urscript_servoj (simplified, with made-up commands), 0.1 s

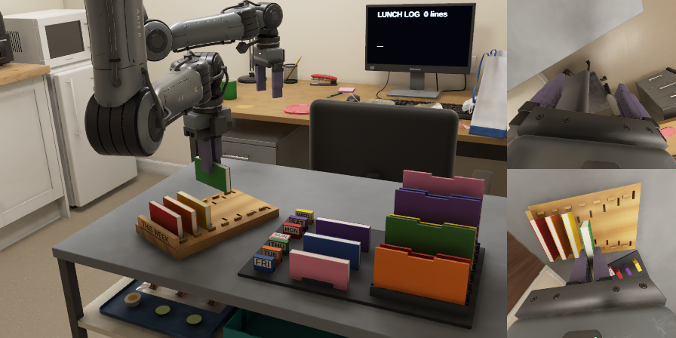R joints -7 10 -51 108 1 -96 124, 242 5 990, 0 -1 -100, 96 28 0, 13. L joints 23 4 10 75 0 -99 -11, 554 350 1048, 0 0 -100, 0 100 0, 94. Torso joints 689. Base. Camera -128 -1056 1410, 38 85 -36, 91 -42 -4
right: servoj([-0.1231, 0.1684, -0.8987, 1.8785, 0.0258, -1.6736, 2.1664])
right: rq_move(219)
left: servoj([0.4017, 0.0783, 0.1831, 1.3127, -0.0036, -1.7218, -0.1956])
left: rq_move(0)
set_torso([0.689])
set_base([0.000, 0.000, 0.0000])

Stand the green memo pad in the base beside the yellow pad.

right: servoj([-0.1120, 0.1740, -0.9522, 1.8492, 0.0443, -1.6431, 2.2171])
right: rq_move(230)
